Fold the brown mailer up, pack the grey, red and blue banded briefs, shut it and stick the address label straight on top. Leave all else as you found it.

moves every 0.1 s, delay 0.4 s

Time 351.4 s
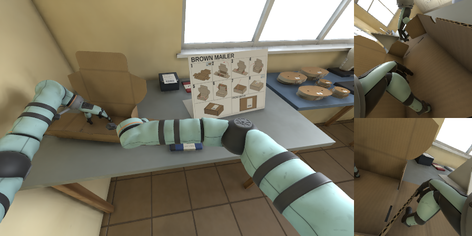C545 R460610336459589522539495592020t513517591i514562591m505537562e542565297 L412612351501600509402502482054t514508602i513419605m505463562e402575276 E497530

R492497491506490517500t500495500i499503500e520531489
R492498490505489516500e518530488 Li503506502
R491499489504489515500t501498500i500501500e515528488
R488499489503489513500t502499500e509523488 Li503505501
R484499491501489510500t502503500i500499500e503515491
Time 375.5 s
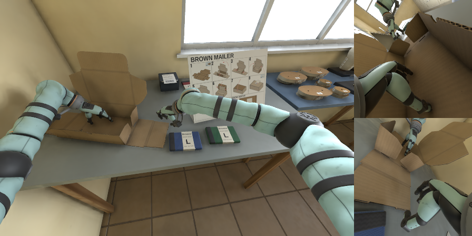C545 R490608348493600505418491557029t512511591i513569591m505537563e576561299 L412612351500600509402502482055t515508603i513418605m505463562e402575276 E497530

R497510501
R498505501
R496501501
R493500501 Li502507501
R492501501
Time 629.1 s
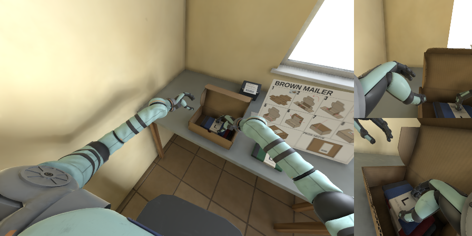C549 R553639352453588508506494600049t517510604i518572605m506572604e599599256 L515612369578562505486526404049t513491604i518430605m503430605e424607298 E521544

hold
hold
hold
L501500501
hold
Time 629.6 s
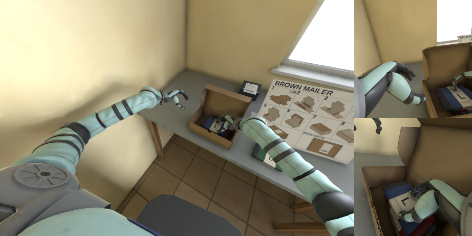C549 R553639352453588508506493600049t517510604i518572605m506572604e599599256 L508610368569572494469521407049t513491604i518430605m503430605e411589306 E521544

L501500501
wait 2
R500501495 L501491497501500504500
R501493492 L502484493502501507500
R501486492498500500500 L503481491503502508500
R500479488t499498500i500501500 L504479490503502508500
R494473472 L508476491503502508500
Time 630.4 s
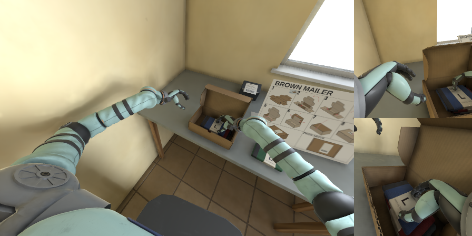C549 R553639351453588508506494600050t516510604i518572605m506573604e599599256 L508610368568573494469521407049t513491604i518430605m503430605e411589306 E521544

R489471456 L513474492504503509500
R497475448 L515474493505503509500
R508480446499501500500t500498501i500502500m500502500 L515474493504503509500
R515484452500503501500 L516475494504503510500
R517488462501506502500t500498500i500502500 L518476495504503509500t500501500
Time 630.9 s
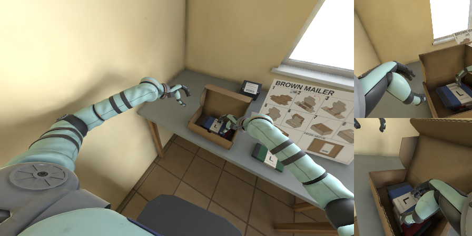C550 R552630343454588507506495600053t513507604i518572605m503573606e604598250 L509600364558582496464521409049t513491604i518430605m503430605e411582309 E521544

R514493478502510503500t500497500i500503500m500503500 L522482497502502508500
R512497492503513504500t500496500i500504500m500504500 L525489500500502508500i500499500m500499500
R510500499504515504500t500495500i500505500m500505500 L528495502498502507500t500501500
R509501501504515504500t500497500i500503500m500503500 L528498503498501505500t500502500i500498500m500498500
R509500502504514504500t500496500i500504500m500504500 L528499503498501505500i500499500
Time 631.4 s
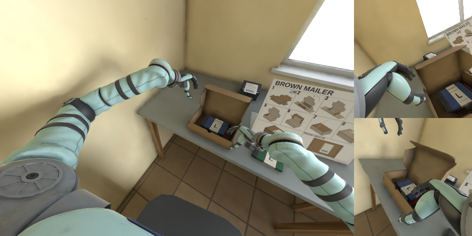C549 R556620319454588511512494599058t513504605i518574605m503575606e616598231 L517587362542591500455521413049t513491604i518430605m503430605e420572318 E521544

R509500502504514503500 L528499502498502505500i500499500
R509500502504515503500t500495500i500505500m500505500 L528499502498501505500
R509500502504515504500i500503500 L528499503498501505500t500501500i500499500m500499500
R509501504504515504500t500495499i500504499m500505500 L527499503498501505500i500499500
R511503507503515504500t500497499 L528499503498501505500t500502500i500498500m500498500
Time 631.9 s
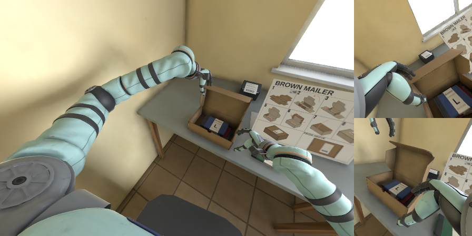C549 R562620318452583530539490592069t513498605i518580606m503580606e613605222 L532585363530595495450511414052t513493604i518428605m503428605e438567325 E521544

R515506516502514505500t500496499i500504499m500504500 L528499503498501505500
R520511526500512507500 L527499503498501505500
R524515537498509508500e496496526 L528500503498501505500t500501500
R525516541496506508500e502490532 L526500503498501504500
R516510526497503505500 L516499502499501502500
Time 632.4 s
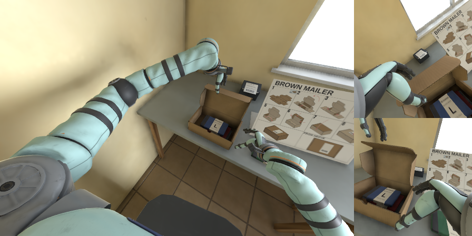C549 R568621322457577548564488576081t513492604i518587605m503587606e603614219 L548585365520597490447502415054t513494604i518427605m503427605e458561327 E521544

R505502508
R499497500501500500500
hold
hold
hold
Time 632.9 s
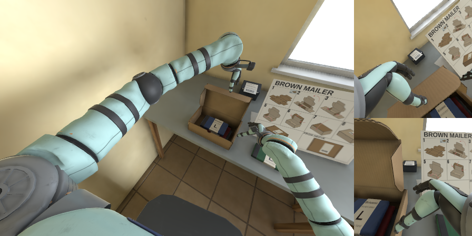C550 R579629339454573551575501566081t513489603i518590604m503589606e600612230 L561586367511598484445493417057t513495604i518426605m503426605e477555322 E521544

hold
L498499499
L497499498
hold
hold
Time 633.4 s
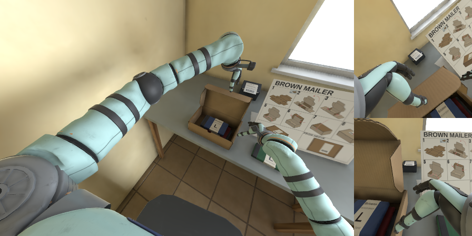C549 R579628339454573551575500566081t513489603i518589604m503589606e601612230 L561586367511598485445493417057t513495604i518426605m503426605e478555322 E521544

hold
R498505501
R497509502
R498506500
R498501499
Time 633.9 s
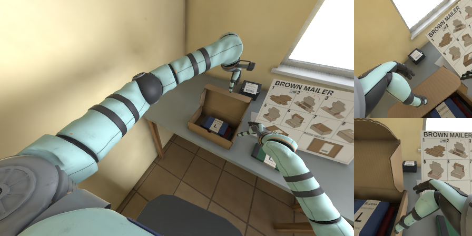C549 R579628339454573551575500566081t513489603i518589604m503589606e601612230 L561586367511598485445494417057t513495604i518426605m503426605e477556323 E521544

hold
hold
hold
hold
R499498499
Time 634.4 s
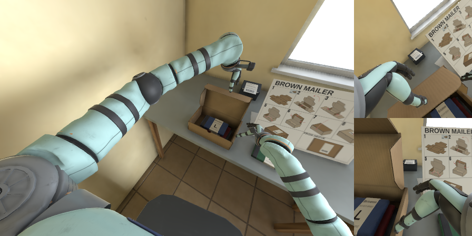C549 R579631340454573551575500566081t513489603i518589604m503589606e600613230 L561586367511598485445493417057t513495604i518426605m503426605e477556322 E521544

R499497499
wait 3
R498500499
R498503499
R499504499
R499505500
R499505500t497501500
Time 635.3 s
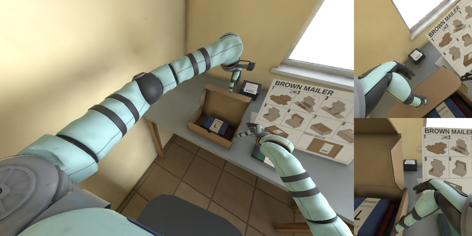C549 R579631340454573551575500566081t513489603i518589604m503589606e600613230 L561586367511598485445493417057t513495604i518426605m503426605e477556322 E521544

R498506500
R497506500t493502500
R497506500t491503501
R497506500t489504501
R497507500t487505501
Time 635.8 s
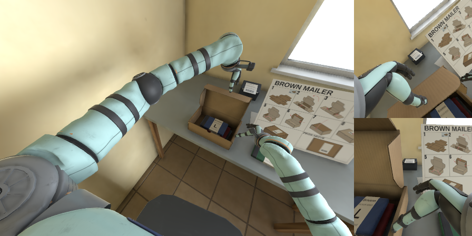C549 R579633340453572551575501566081t518488603i518589604m503589606e599613230 L561586367511598485445494417057t513495604i518426605m503426605e477556323 E521544

Rt486506501
Rt484507501
hold
Rt483508501
R497507501502501497500t482508501
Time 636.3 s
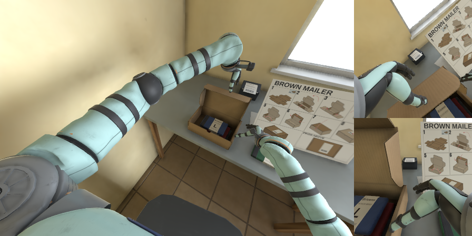C549 R579634340452572551574503567081t521486602i518589604m503589606e600613231 L561586368511598485445494417057t513495604i518426605m503426605e477556323 E521544

Rt481509501
Rt479510501
Rt477511500 L499504500501500500500
R497509501t476511500 L501514501502500499500
Rt476512500 L499517498505500497500i500499500m500499500
Rt475513500 L493511491510500493500
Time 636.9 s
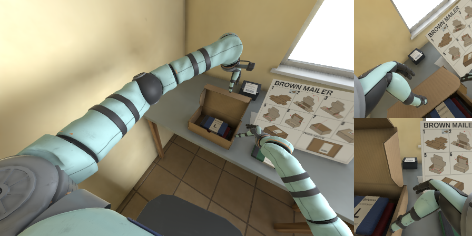C549 R579634340451571551574503567081t520486602i518589604m503589606e600613231 L561586368511598485445494417057t513495604i518426605m503426605e477556323 E521544

L488506486514500490500t500501500
Rt474514500 L486506483515500490500
Rt476514500 L487508482512501491500t500499500i500501500m500501500
Rt475514500 L488510483507501494500
L488513484504500497500t500498500i500502500
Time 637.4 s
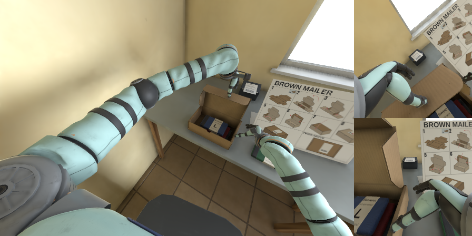C549 R579634340451571551574504567081t519487602i518589604m503589606e600613231 L560592365518598497445507417058t513496604i518426605m503425605e467565325 E521544

Rt474515499 L489515485t500491500i500506500m500503500
L490519486500500500500t501480499i499513500m500508500
R499510501t473515498 L491523488500500500500t502468493i499521497m500514499
Rt472515498 L492522490500500499500t502475494m500513499
L493521491501500499500t499513502i500493501m500500501e489513495
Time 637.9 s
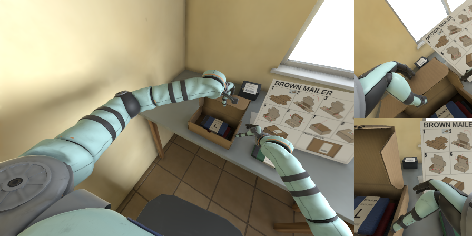C549 R579633341451571551574504567081t518488603i518589604m503589606e600613232 L554596356530594514447529420056t513494604i518427605m503424605e455575325 E521544

R499510500t473516498 L494522492504500497500t498522504i501487502m500496502
R499509500 L495522494507500495500m500494502
Rt474516498 L495522494510500493500t500507500i500497500m500499501
L495520493513500491500m500501500
Rt476516499 L496515494511500493500
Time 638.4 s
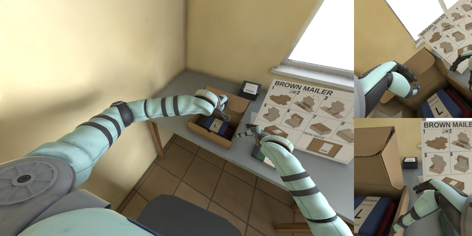C549 R579633341451571551575505567081t516488603i518589604m503589606e600613231 L550606350531594517448532421015t514469601i517444604m504438604e450582322 E521544

R500509499t478516499 L499507497
Rt478516500 L501502499501500499500
Rt479515500
L500499501
R500505500 L499502500502500498500t500499500i500501500
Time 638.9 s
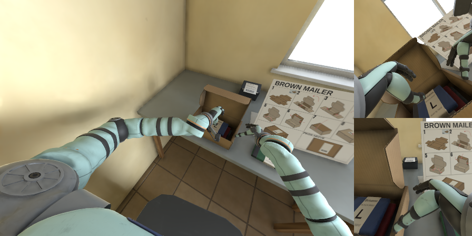C549 R579633341451571551575504566081t515488603i518589604m503589606e600613231 L547618346543584534453552429041t513487604i517434605m504434606e443596314 E521544

R500497500502501493500t479516500 L498509498507500495500
R502491500503501493500 L496514495508501494500
R504486498503501495500 L495514493506501496500e493512489
R504484496t509493500 L496510492501500499500t500503500i500497500m500498499e496505495
R503486495t515487500 L497504493496500503500e500498501
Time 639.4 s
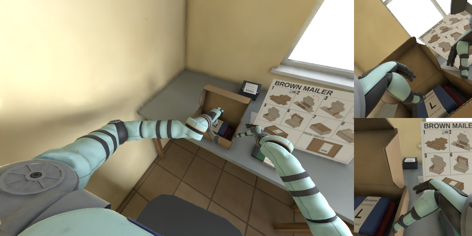C549 R579633340451571551575504566081t515489603i518589604m503589606e600613231 L547618346544583535454554430041t513487604i517434605m504434606e443597313 E521544

R503488495t514488500 L497500495493500505500t500505500i500495500m500496500e502493505
R504489496t508493499 L498498495491500506500e503491507
R504490496 L498499495491500506500t500505500i500496500m500495500e504491508
R505490496 L497501496492500506500i500497500m500496500
R505491495 L497501496492500506500t500504500i500496500m500496500
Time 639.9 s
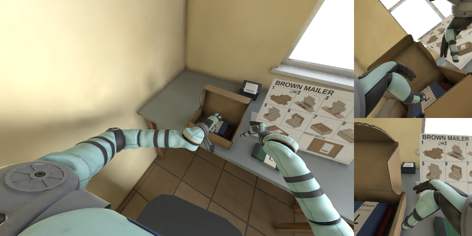C549 R581626339457573553576497565081t507494604i518589604m503589606e601613230 L545624343546580538455558432044t513489604i517432605m504432605e440600309 E521544

R505490495 L497502495492500505500t500504500i500496500m500496500
R505491495 L497503495492500505500t500504500i500496500m500496500
R505491495 L496504495493500506500t500505500i500496500m500496500
R505491495 L496505495493500505500i500496500m500497500
R505490495 L497507495493500505500t500505500i500495500m500495500
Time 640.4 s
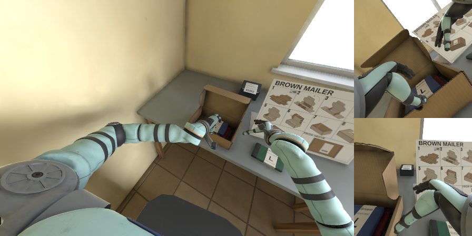C549 R583622337457573553576497565081t512489603i518589604m503589606e603611228 L544625340538589526450543425055t513494604i517427605m503427605e441597311 E521544

R505490495 L497509496494500504500
R505491495 L497512496495500503500t500504500i500497500m500496500
R503493496 L498511497496500502500
R501496498
hold
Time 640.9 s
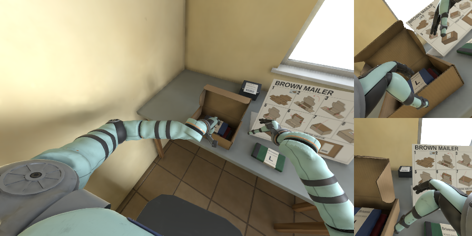C549 R587617334457573553576497565081t513489603i518589604m503589606e606610227 L542629338529595513447527420068t513501604i518420605m503421605e442595313 E521544

hold
hold
hold
hold
L499498499
hold
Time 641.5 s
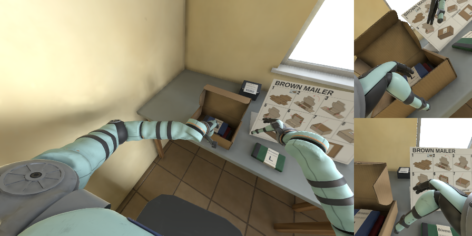C549 R588615333457573553576497565081t513489603i518589604m503589606e608609226 L542633336526596507446521418075t513505604i518417605m503417605e442596313 E521544

hold
R496502501 L497474498499500502500t500498500e501486509
R493506503 L496449497498500503500t500492501i500504501m500502500e502474517
R493507503500499500500 L498440499497500502500t500497500i500502500e505469519
R493507503500499501500 L501440502497500502500t500493501i500505501m500503500e510467518
R493507504 L504440506496500503500t501480500i500513501m500507500e513463517
R493508504 L506440508496500503500t500498500i500502500m500504500
R493508503 L510444513496500503500i500499499m500503500
R492507503500500501500 L514452521496500503500t499508499i500497499m500502500
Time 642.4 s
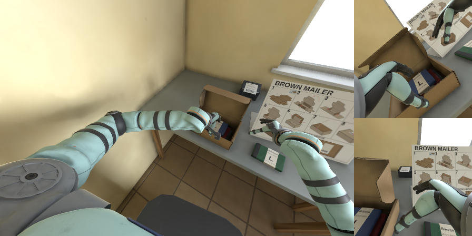C549 R586617334456573553575497566081t513489603i518589604m503589606e606610227 L541616336524597505446517418069t513500605i518420606m503418605e443587318 E521544

R493507504 L522470532495500503500i500500499
R493507504 L529488542495500504500t500500499m500502500
R493507504500500501500e498501505 L533497548495500503500t500497500
R494508503 L531501545496500502500t500499500i500501500
R494513502 L518501527499500501500
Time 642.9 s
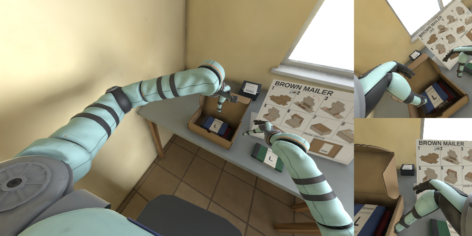C549 R583622337455572552575499566081t513489603i518589604m503589606e603612229 L545587343519598497445508417060t513496605i518424606m503424605e452567326 E521544

R495516501500499500500
R496509500
L497499499
hold
hold
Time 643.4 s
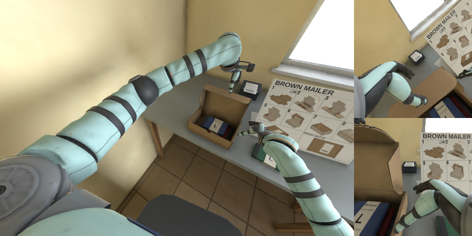C550 R578629339454572552575500566081t513489603i518589604m503589606e599614229 L560584365512598488444496417057t513495604i518425605m503426605e473558323 E521544

hold
hold
R498500499
R498503499
R499505499
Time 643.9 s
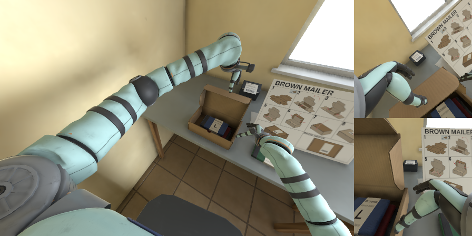C549 R579631339454572552574500567081t513489603i518589604m503589606e599614229 L560584365513599489445498417057t513495604i518426605m503426605e474558323 E521544

R499505499
R499506499
R498506500t497502500
R498504501
R499503499t499501500
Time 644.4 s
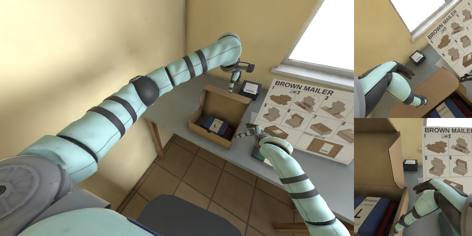C549 R578632339454572552574500567081t514489603i518589604m503589606e599614229 L560584365513599489445498417057t513495604i518426605m503426605e474558324 E521544

R499503498
R499504499
R500503499
hold
hold
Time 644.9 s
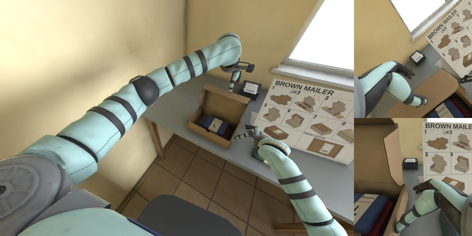C550 R578635339454572552574500567081t513490603i518589604m503589606e598615228 L560584365513599489445498417057t513495604i518426605m503426605e474558323 E521544

hold
R500490499
R501481498500501500500
R501478498
R500481499
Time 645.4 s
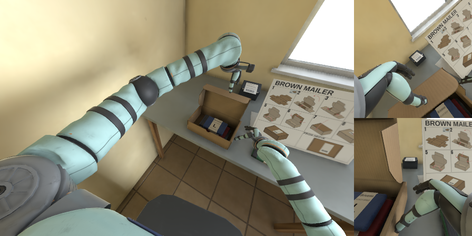C549 R578637339454572552574500567081t512490603i518589604m503589606e598615228 L560584365513599489445498417057t513495604i518426605m503426605e473558323 E521544

R496493501
R494504503
R495504503
hold
R499499499
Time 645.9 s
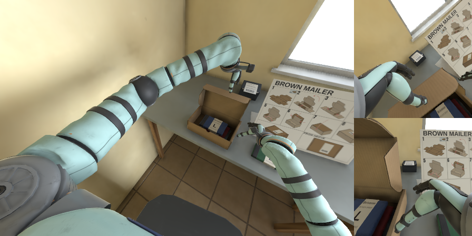C549 R579629339454572552575500566081t512490603i518589604m503589606e599614229 L560584365513599489445498417057t513495604i518426605m503426605e473558323 E521544

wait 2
R499501499
R499504499
R499505499
R499506500
R499505500
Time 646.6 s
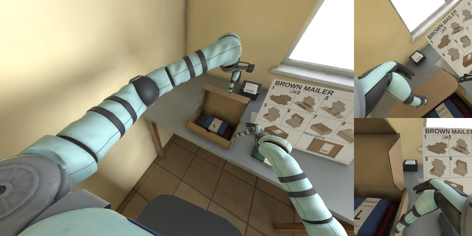C549 R578631340454572552575500566081t512490603i518589604m503589606e598615230 L560584365513599489445498417057t513495604i518426605m503426605e473558323 E521544

R499503499
R499503499t501500500
R499504499
R499505499
R499505499
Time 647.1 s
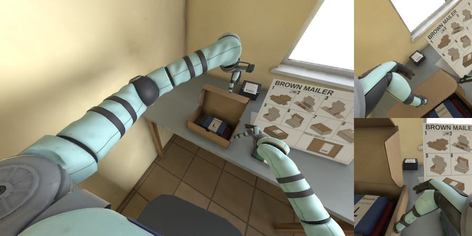C549 R578634340454572552575500566081t512490603i518589604m503589606e597615229 L560584365513599489445498417057t513495604i518426605m503426605e473558323 E521544

hold
R499499500
Rt500499499
Rt500498499
R499497499t500496498
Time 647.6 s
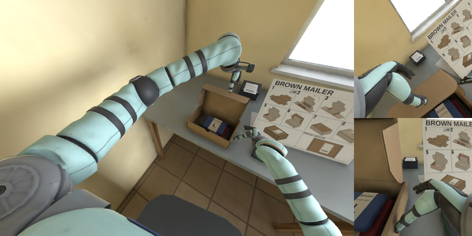C549 R578638340454572552575500566081t513490603i518589604m503589606e596616229 L560584365513599489445498417057t513495604i518426605m503426605e473558323 E521544

R501491498t500496498
R502485497t500499500
R502482497t500502502
R502482497499500500500t500503502
R499485500
R496489502t500501501
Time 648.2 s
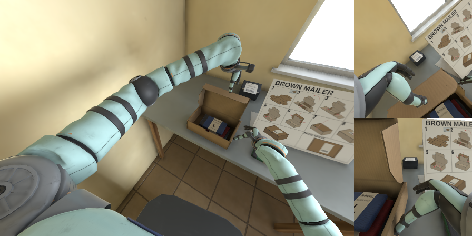C549 R578636340454572552575500566081t513486601i518589604m503589606e596616229 L560584365513599489445498417057t513495604i518426605m503426605e473558323 E521544

R495498502
R495506502
R496506501
hold
hold
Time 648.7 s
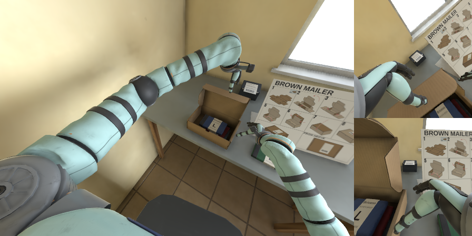C549 R578629339454572552575500566081t513489603i518589604m503589606e598614230 L560584365513599489445498417057t513495604i518426605m503426605e473558323 E521544

hold
R499500499
R499502499
R499504499
R499505499
R499505500
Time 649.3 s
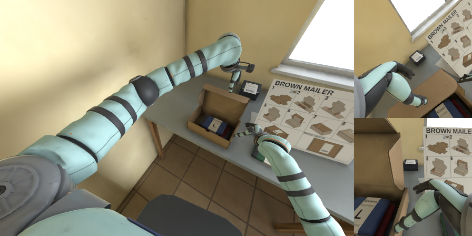C549 R577631340454572552575500566081t513489603i518589604m503589606e596615230 L560584365513599489445498417057t513495604i518426605m503426605e473558323 E521544

R499505500
R499503500
R499503499
R499503499
R499503499
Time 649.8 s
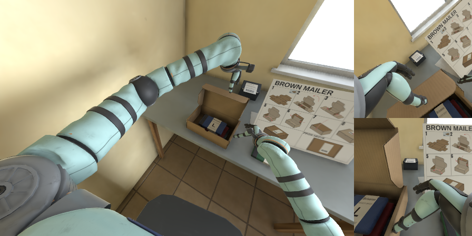C549 R577634340454572551575501566081t513489603i518589604m503589606e596615230 L560584365513599489445498417057t513495604i518426605m503426605e473559324 E521544

R499502499
hold
hold
hold
R502492497501502500500 L498499500
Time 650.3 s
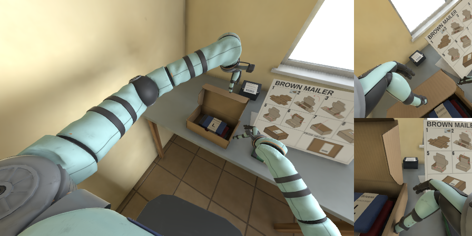C549 R577636340454572552575500566081t513489603i518589604m503589606e595616230 L560584365513599489445498417057t513495604i518426605m503426605e473558323 E521544

R504486495501503500500 L496499500500501500500
R501483496 L495499500
R497482499 L495499501500501500500
R493485504 L496499502500501499500
R490491507 L496500501500501499500
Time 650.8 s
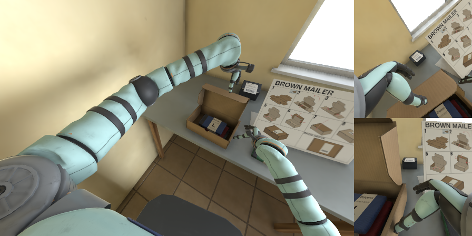C549 R578635339455572553576500565081t513489603i518589604m503589606e595616229 L560584365513599489444498417057t513495604i518426605m503426605e473559323 E521544

R492496505
hold
L499498499
hold
R500498499
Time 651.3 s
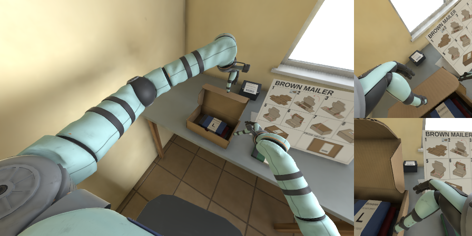C549 R575629341455572553577500564081t513489603i518589604m503589606e594616231 L558585366514598488443498418057t513495604i518426605m503426605e472559324 E521544

hold
R499501499500501500500
R499506499
R500507499
hold
hold
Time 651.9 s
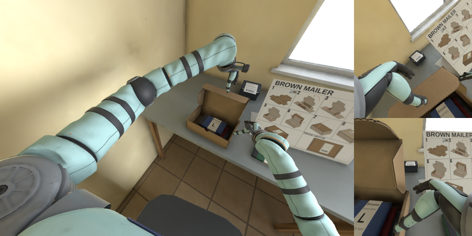C549 R575628341455572553577500564081t513489603i518589604m503589606e594616232 L558585366513598488443498418057t513495604i518426605m503426605e471559324 E521544

hold
R499500499
R499503499t499501500
R499505499
R499505499
R498505500
